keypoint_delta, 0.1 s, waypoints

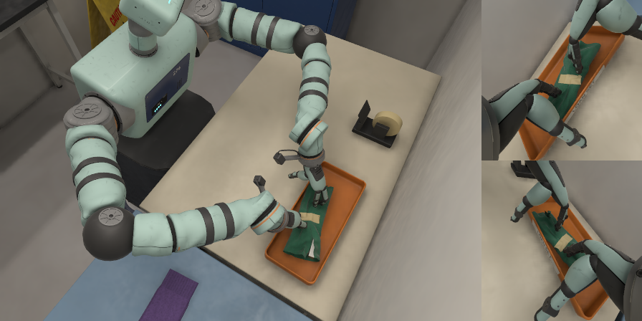R 93 838 337, -23 93 29, 97 25 -5, 81, tips 10 -25 96, 18 94 102, 4 96 104. L 164 838 423, -23 96 15, -65 -27 71, 81, tips 13 10 103, 18 -90 104, 3 -93 105. Base. Camera 883, -1 85 52, 100 1 0

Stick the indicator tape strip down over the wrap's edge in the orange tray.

R502502499498499500498500500t500500500i500501500m498509497 L500503499499498502498501502t500500500i500500500m501505501 B500500500
